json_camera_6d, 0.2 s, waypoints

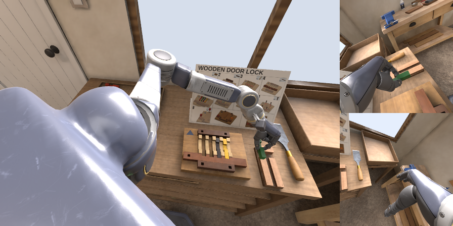R 542 186 251, 0 65 76, 81 -45 38, 96, tips 15 -12 123, 21 106 124, 4 106 125, -13 107 122, -28 104 102. L 363 136 584, 0 84 55, -99 -7 11, 3, tips 15 -35 125, 15 -61 126, 7 -45 62, -10 -43 56, -22 -42 51. Base. Head 54 49. Camera 644, 0 -65 -76
{"right": {"position": [0.542, 0.186, 0.251], "rotation": [-0.590, -0.613, 0.525, 0.808, -0.449, 0.382], "gripper": 0.096, "thumb": [0.015, -0.012, 0.123], "index": [0.021, 0.106, 0.124], "middle": [0.004, 0.106, 0.125], "ring": [-0.013, 0.107, 0.122], "little": [-0.028, 0.104, 0.102]}, "left": {"position": [0.363, 0.136, 0.584], "rotation": [-0.134, 0.545, -0.828, -0.991, -0.072, 0.114], "gripper": 0.003, "thumb": [0.015, -0.035, 0.125], "index": [0.015, -0.061, 0.126], "middle": [0.007, -0.045, 0.062], "ring": [-0.010, -0.043, 0.056], "little": [-0.022, -0.042, 0.051]}, "base": [0.000, 0.000, 0.000], "head": [0.940, 0.863]}

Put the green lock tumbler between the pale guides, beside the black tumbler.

{"right": {"position": [0.544, 0.187, 0.252], "rotation": [-0.590, -0.614, 0.525, 0.808, -0.449, 0.383], "gripper": 0.096, "thumb": [0.015, -0.012, 0.123], "index": [0.021, 0.106, 0.124], "middle": [0.004, 0.106, 0.125], "ring": [-0.013, 0.107, 0.122], "little": [-0.028, 0.104, 0.102]}, "left": {"position": [0.364, 0.136, 0.584], "rotation": [-0.134, 0.545, -0.828, -0.991, -0.071, 0.114], "gripper": 0.000, "thumb": [0.016, -0.045, 0.122], "index": [0.017, -0.051, 0.123], "middle": [0.007, -0.045, 0.062], "ring": [-0.011, -0.042, 0.056], "little": [-0.022, -0.042, 0.050]}, "base": [-0.003, 0.003, 0.000], "head": [0.937, 0.863]}
